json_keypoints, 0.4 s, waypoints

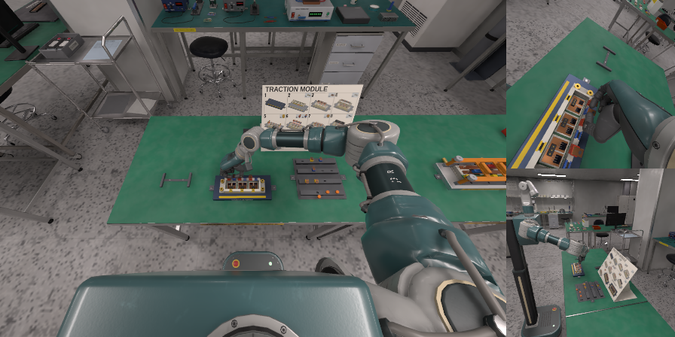R 441 82 48, -17 -9 -98, 2 99 -10, 3, tips 17 33 107, 19 58 108, 7 44 67, -10 42 59, -21 40 54. Base. Head 0 60. Camera 121 -2 689, 50 0 -87, 0 -100 0
{"arm": {"points": [461.5, 92.9, 165.9, 441.2, 70.2, 49.3, 441.8, 93.0, 47.0], "thumb": [17.4, 32.9, 107.0], "index": [18.5, 57.9, 107.5], "middle": [6.6, 43.8, 66.6], "ring": [-9.6, 41.6, 59.1], "little": [-21.4, 40.5, 53.9]}, "base": [0.0, 0.0, 0.000], "head": [0.002, 1.050]}

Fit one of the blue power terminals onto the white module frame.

{"arm": {"points": [461.5, 93.0, 166.1, 441.2, 69.2, 49.5, 441.7, 94.3, 47.1], "thumb": [17.4, 31.0, 106.8], "index": [18.4, 59.0, 107.6], "middle": [6.5, 43.8, 66.6], "ring": [-9.8, 41.1, 59.6], "little": [-21.1, 40.4, 53.9]}, "base": [0.2, 0.0, 0.000]}
